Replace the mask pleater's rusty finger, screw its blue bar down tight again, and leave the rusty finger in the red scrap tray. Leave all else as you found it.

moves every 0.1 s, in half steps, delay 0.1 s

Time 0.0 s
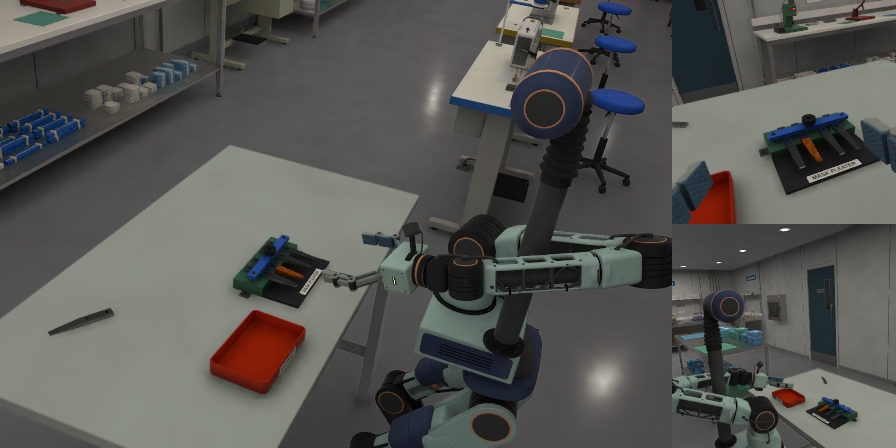C530 R529696547424529557556485582138e669662516

hold
B500501500
B501504500
B503508500
B504512500
B505516500
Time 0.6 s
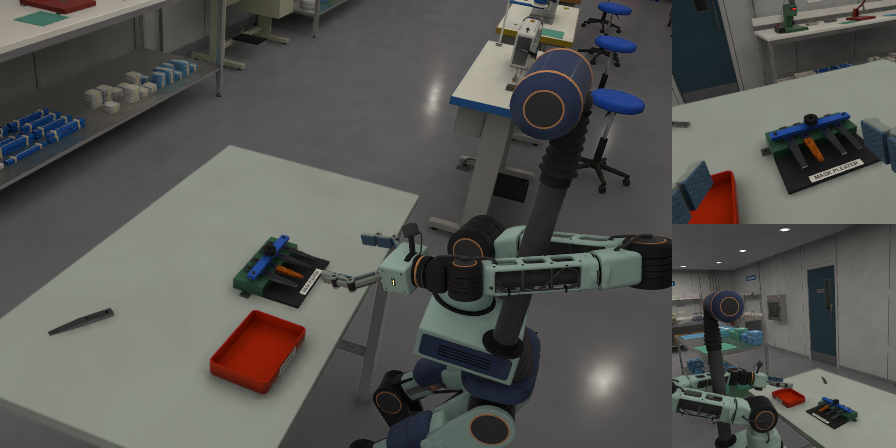C530 R527696544423529557556485582138e667662513

B507520500
B508523500
B509526499
B509529499
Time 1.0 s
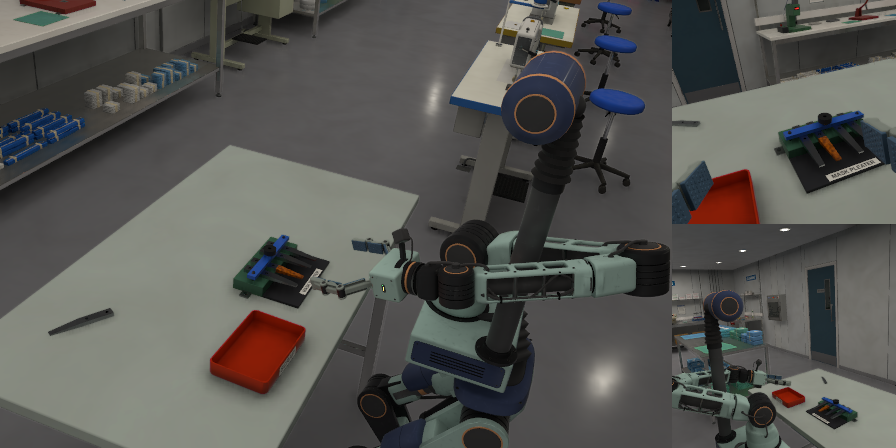C530 R520696536424529557556485582138e660662505

B510532500
B511533500
B512535500
B512536500
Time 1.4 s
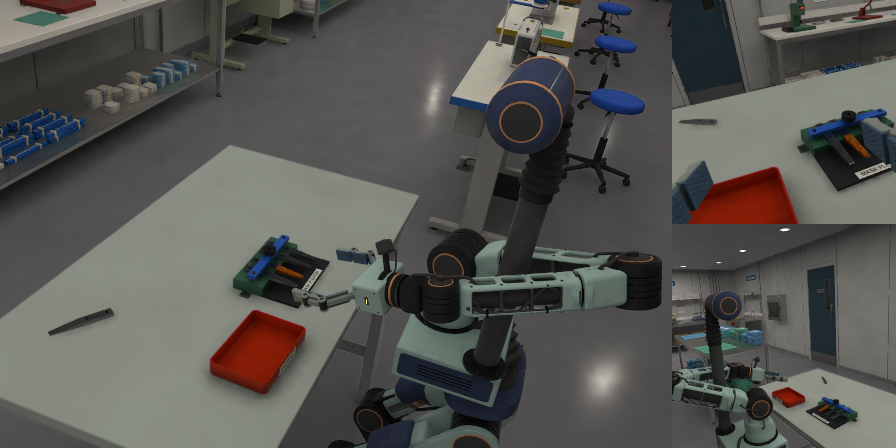C530 R511696524424529558556485582138e651662493

B512537500
B512537499
B512538499
B512538500
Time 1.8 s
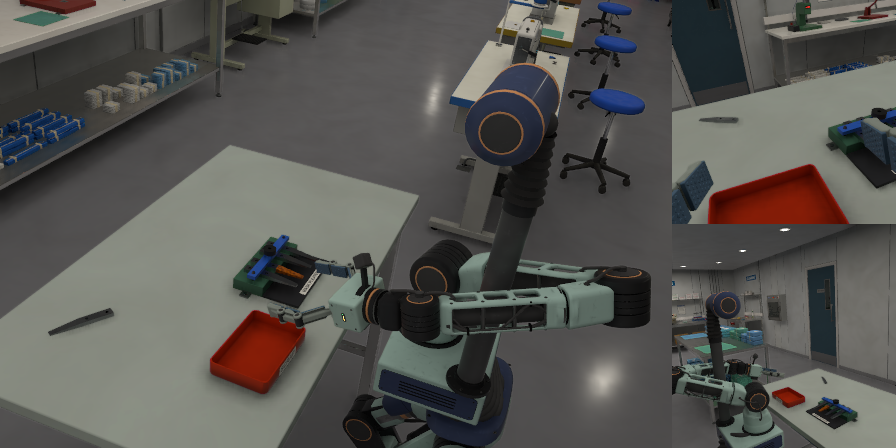C530 R501696512424529558556485582138e640662479

B512536500
B511534500
B510533499
B510531499
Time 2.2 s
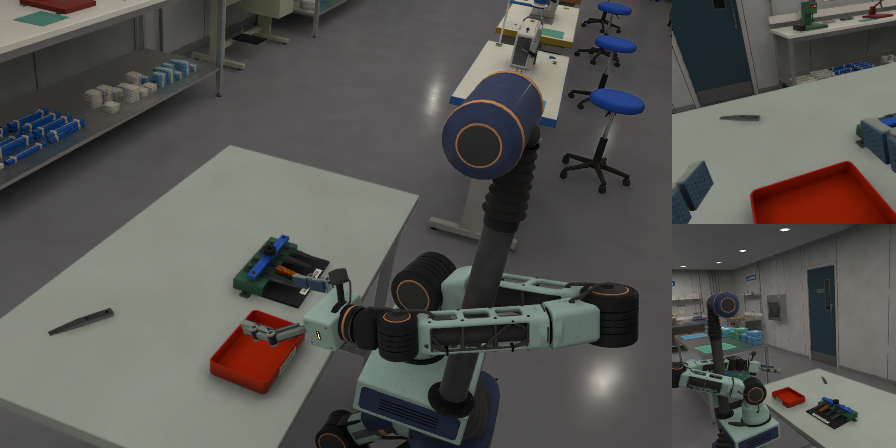C530 R490696497424529558556485581138e630662466

B510528500
B509525500
B507522500
B506519500
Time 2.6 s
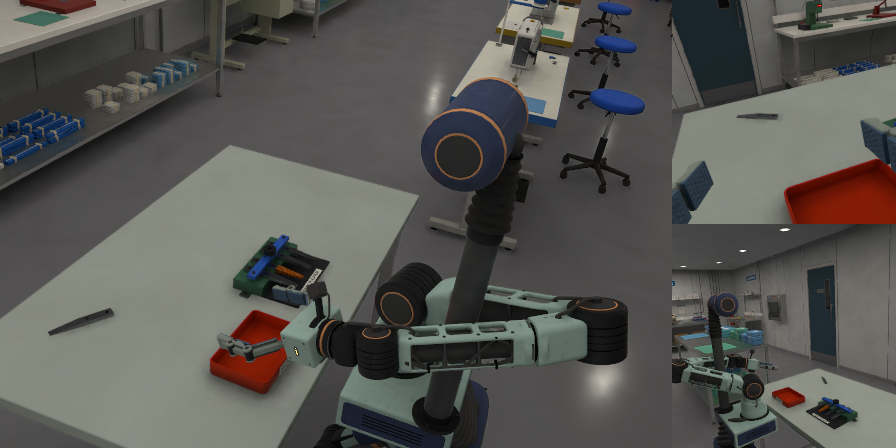C530 R483696489424529558556485581138e622662456

B505515500
B503511500
B502507500
B501504500
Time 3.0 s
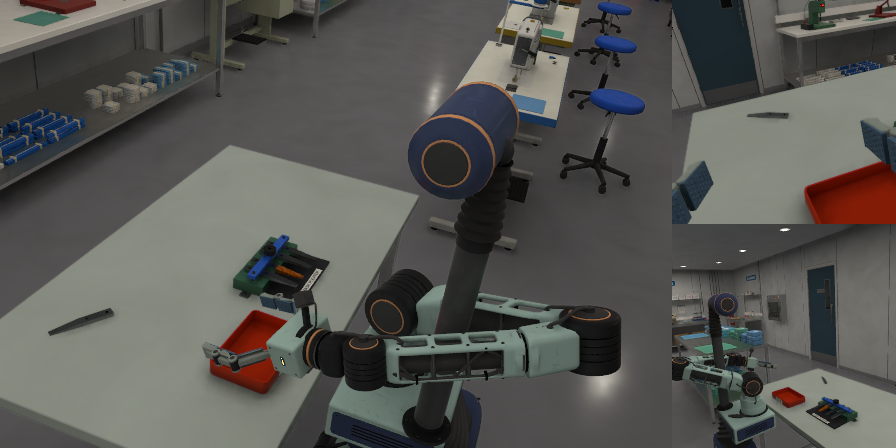C530 R479696483424529558556485581138e619662452

hold
hold
hold
hold
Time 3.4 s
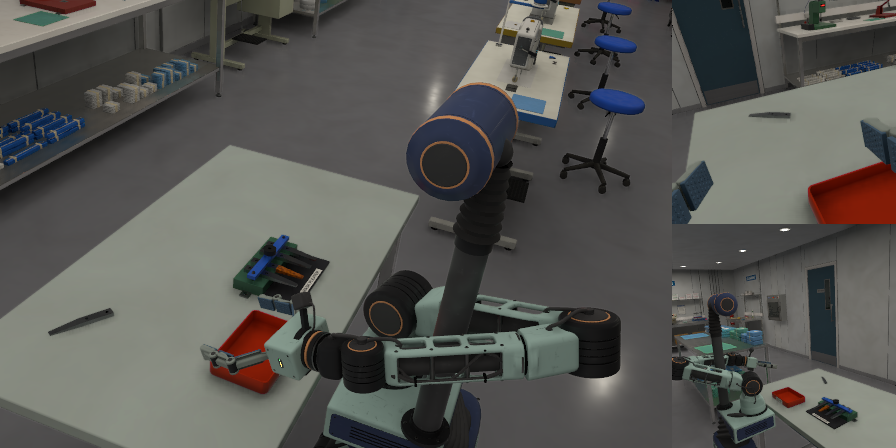C530 R479696483424529558556485581138e619662451

R506492489497500503460
R513480476490502507460
R526464457484502512460
R536448439474502516460e530492546
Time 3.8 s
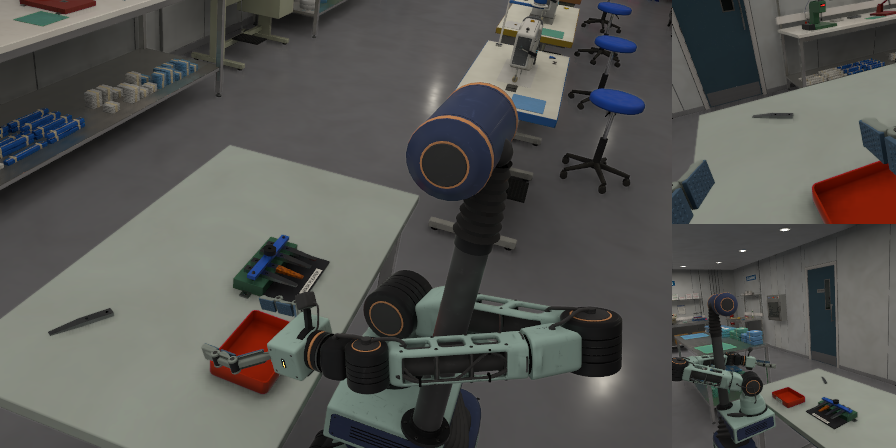C530 R482691478423529556557494582120e622663455

R551434424467502520460e532488556
R559426418464502521460e528482560
R565422417464502521460e527492554
R567420420463500520471e524492551
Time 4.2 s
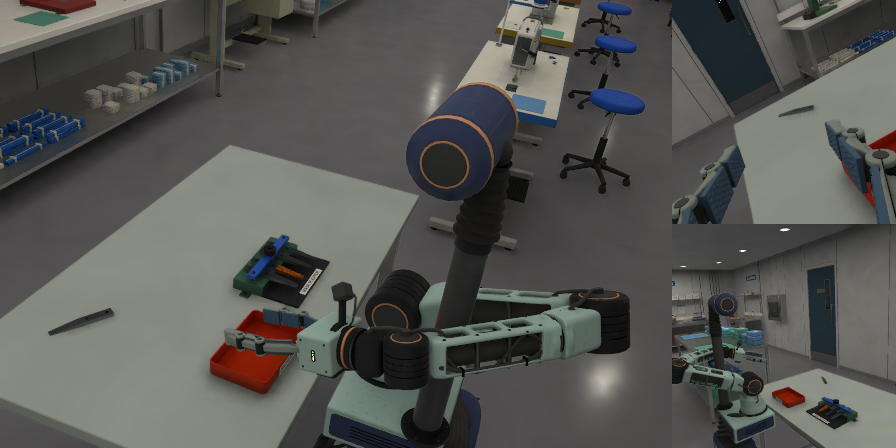C530 R493678462419531550557521580070e629660468

R572416422461496520500e520490552
R575416428461496520500
R574414432461494520500
R575410434460492519500e510492540
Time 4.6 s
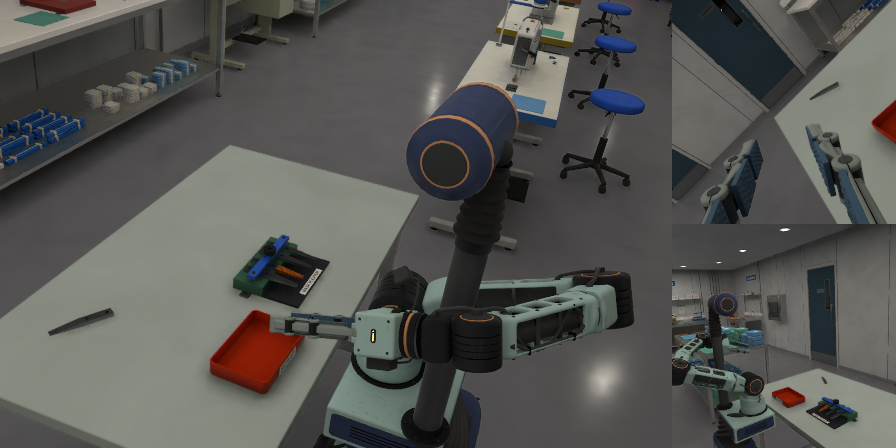C530 R509660446413532538549551570049e633660478

R574406441459490517500e506486537
R574402446457490518500e507498525
R574400450458490519500
R572398456458488519500
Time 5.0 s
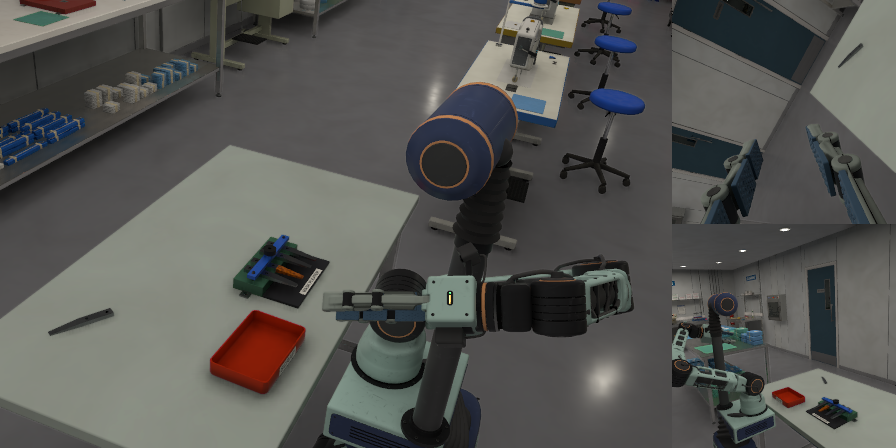C530 R528636432406529519534579550049e634658484

R570394465456488518500
R571390472453488517500
R567388482450486516500
R567386493446486516500e501498506
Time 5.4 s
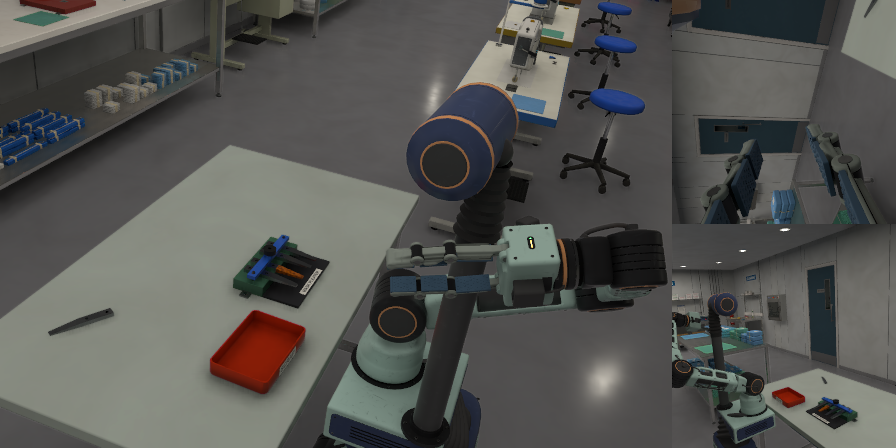C530 R542615426402521503521594526049e635657487

R566386509441488514500
R565390521437488512500
R560392538432488505500
R553400557428488501500
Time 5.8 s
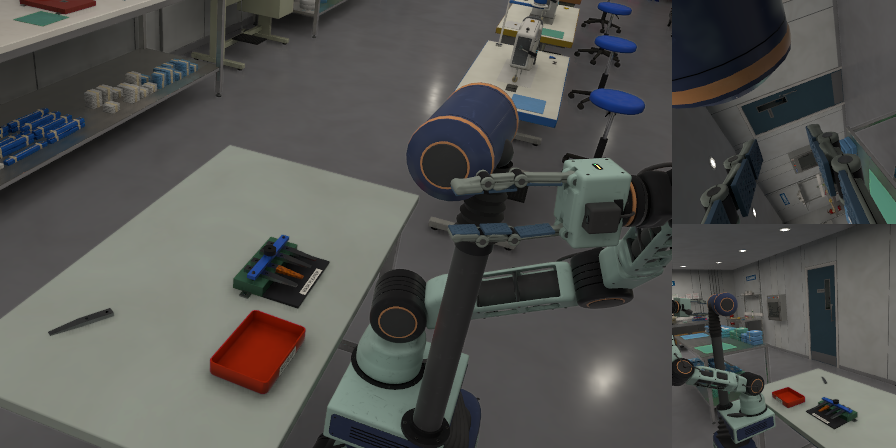C530 R557590428401510486512597481049e634654489

R541412574423488496500
R532424589421490491500
R519436603418492485500
R509450609420494480500
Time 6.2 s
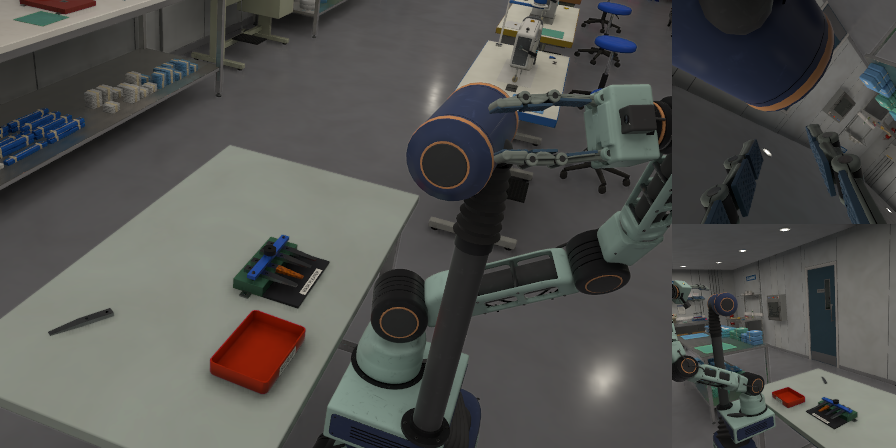C530 R566570449404503473523563426049e633651497

R496468605430498477500
R488480592442500479500
R489490562459500484500
R492496539475500489500
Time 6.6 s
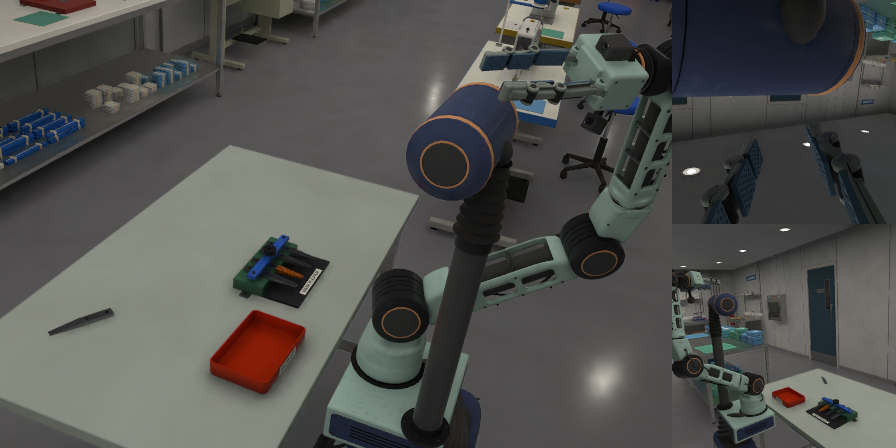C530 R564565469405506468532521408049e632648503

R497500517
hold
R500500500500502500500
hold
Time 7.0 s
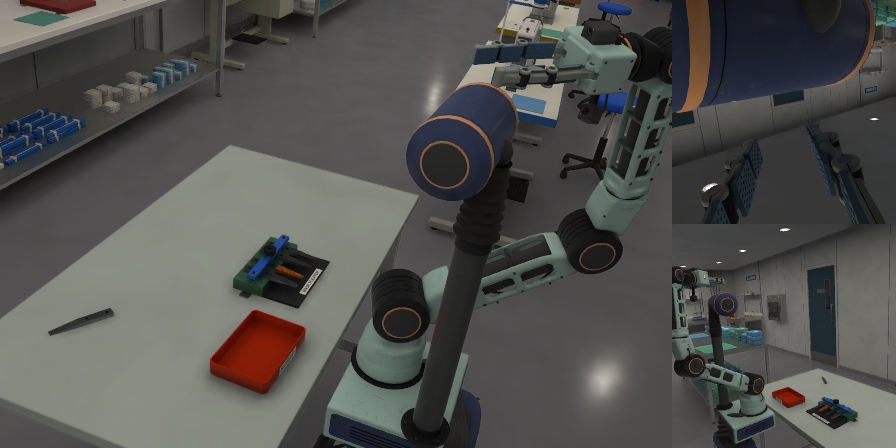C530 R564565471405506469532516407049e632647504

R498500501
R497500512494500496500
R493502528483500492500
R484504556471502485500
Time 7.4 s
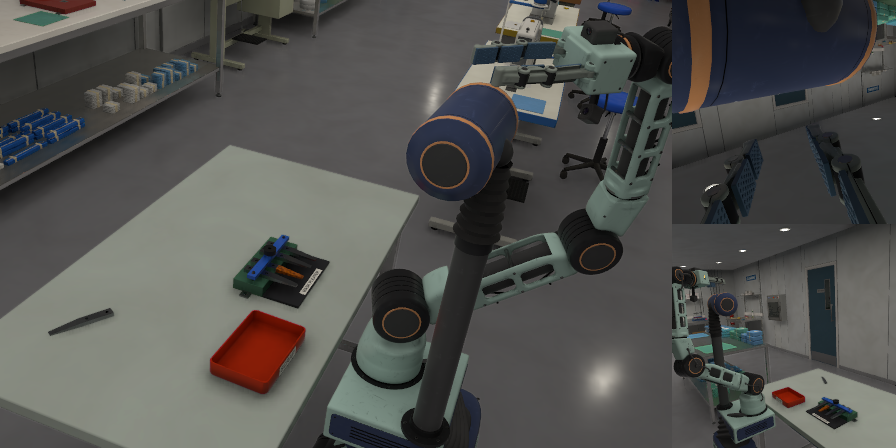C530 R563565473405507469532512406049e632647504

R475508580459504477500
R464518598448506469500
R456528609442508465500
R451538609442512461500e485478511
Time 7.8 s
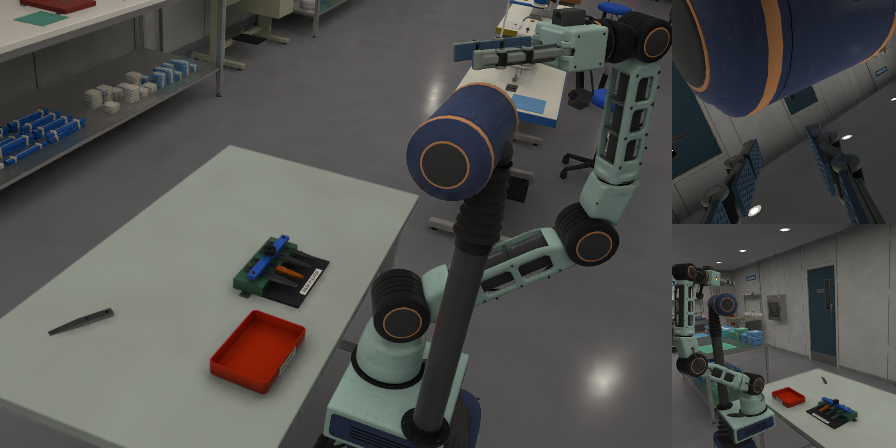C530 R557568491406514468528473408049e630644509

R449544603446514459500e481472507
R443552599448518458500
R440558594449520457500
R437564587450522455500
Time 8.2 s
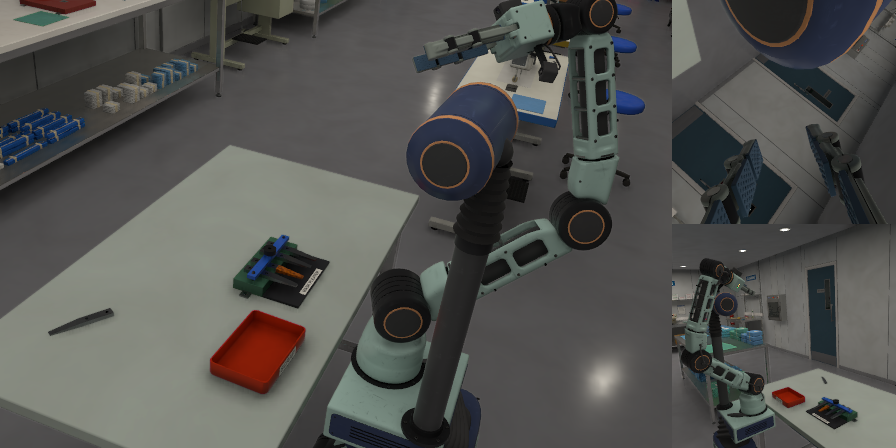C530 R545578514410530468504432426049e625638511

R434568581453526456500
R432574578457530454500
R433576573461532454500
R432578571463536453500
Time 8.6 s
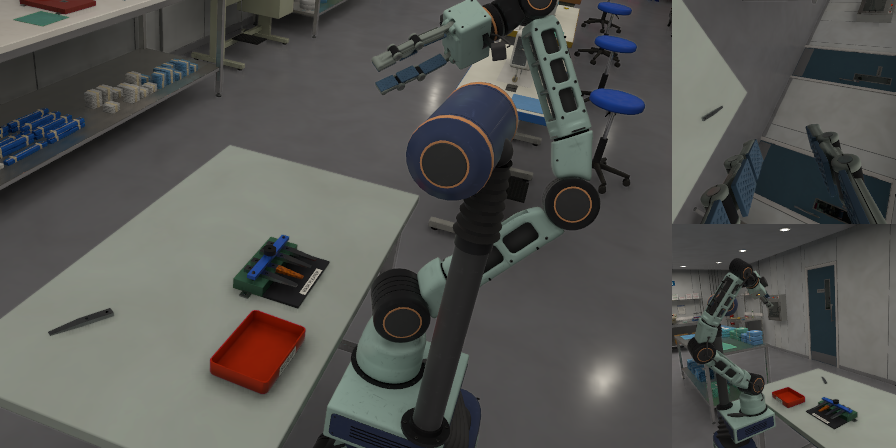C530 R531594532418549470466416457049e617628510

R434580571466538454500
R438586571466540454500
R440588570468542455500
R445588567472542458500
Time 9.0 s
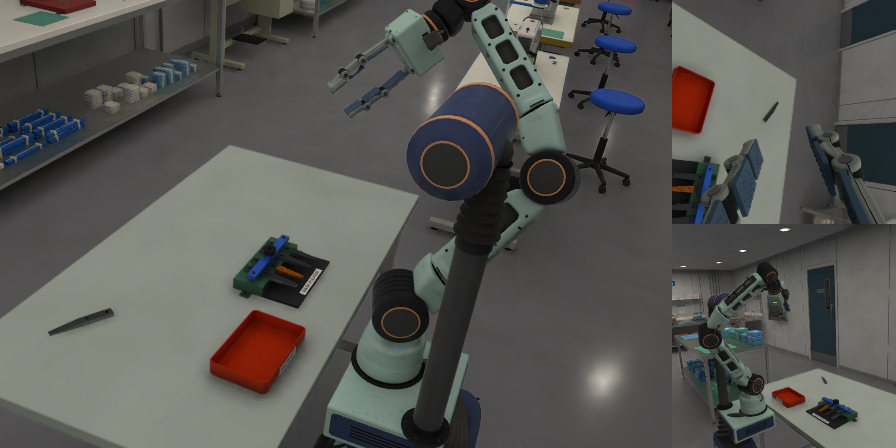C530 R516612547431568475430428495049e601617508

R451590565474544459500
R454596568476548458500e413462503
R456598567477548460500e409468507
R458600566480550461500e403470510
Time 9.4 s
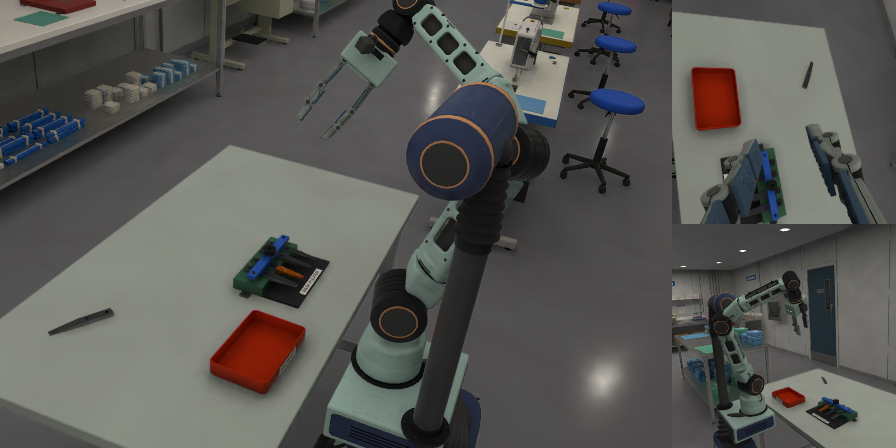C530 R505632562448583480417457534049e582608508

R460602565482552462500e402476512
R462604562484554466500e406484517
R463604559487554468500
R466604555492554468500
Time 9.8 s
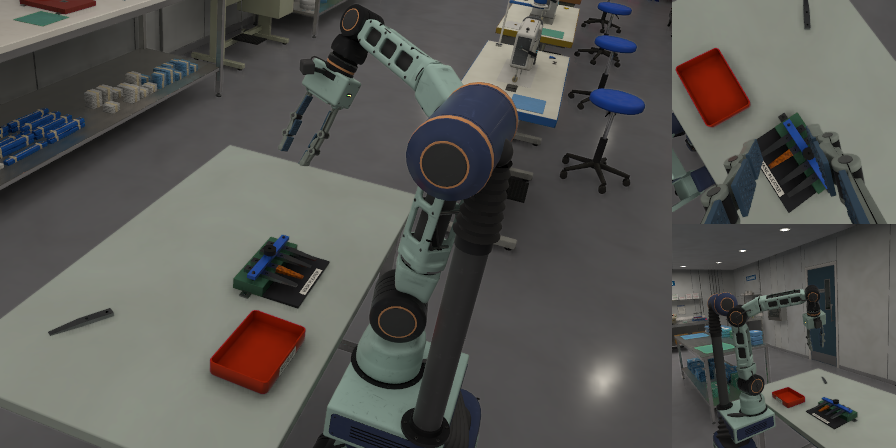C530 R497655576466593483430487570049e559604512

R466608555496556467500
R468606555501554469500
R469608552506554471500
R473598546510550473500
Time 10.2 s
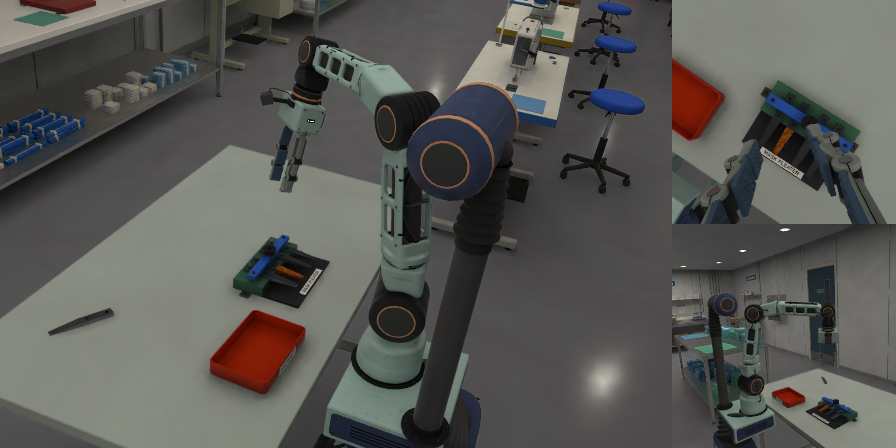C530 R489682589487599491469505595049e536606517

R478582539511542477500
R484558527510530484500
R490536516509518491500
R494514507505508497500
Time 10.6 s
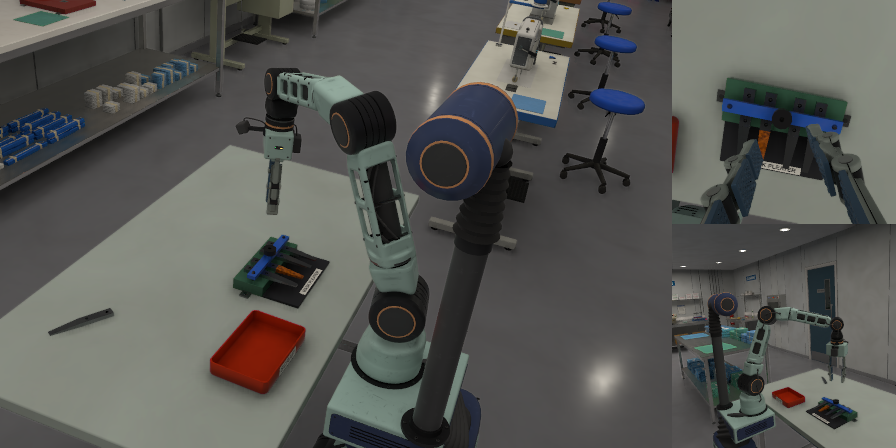C530 R486696596500600499493501600049e523610519

hold
hold
hold
R499508498500512500496
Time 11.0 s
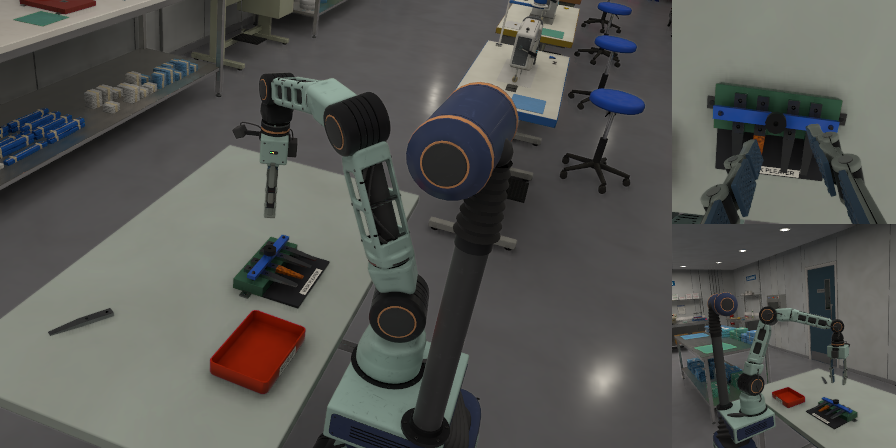C530 R486697596500600500494500600049e523610518

R501520497500528500500
R502538495500548500500e480506490
R505550491502566499500
R504558489502578499500
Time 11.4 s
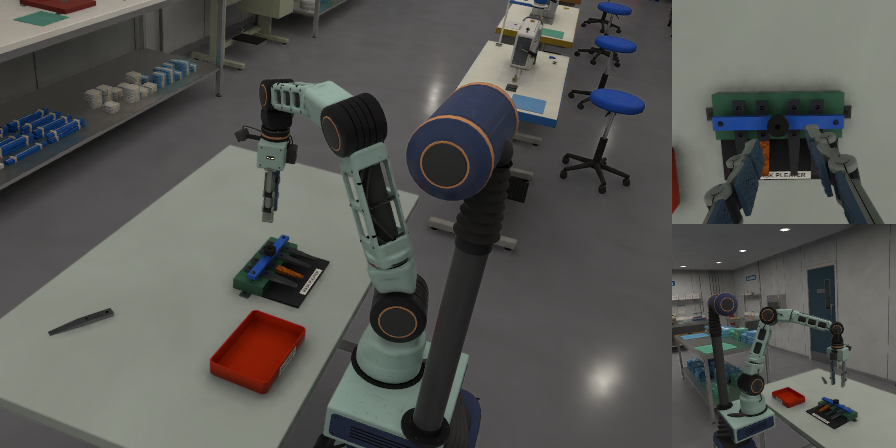C530 R486703595500600499522501598045e519612517

R505562491501584502500
R505560491501584502500
R505554491500576500500
R504540494500556500500
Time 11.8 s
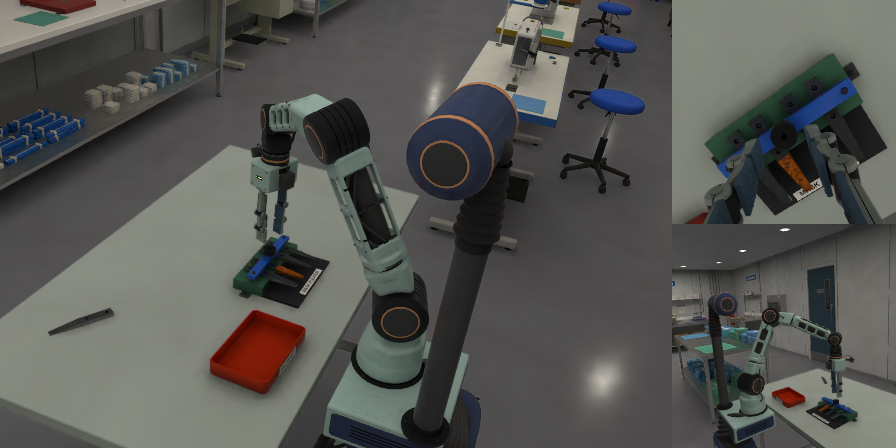C530 R487717593500600500579501561045e512615515

R503526497502536499500
R501510497502518499500
R499504498500504500500
hold
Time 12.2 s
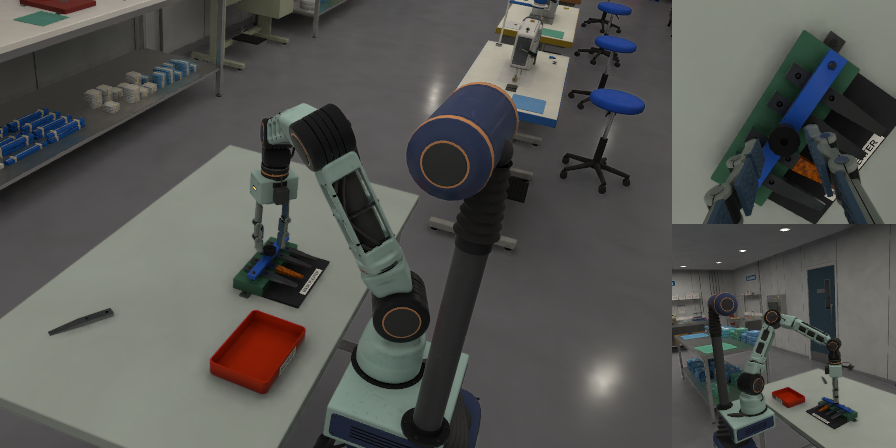C530 R487721592500600500588500547045e509616514

hold
R500506500
R500514500
R501518502
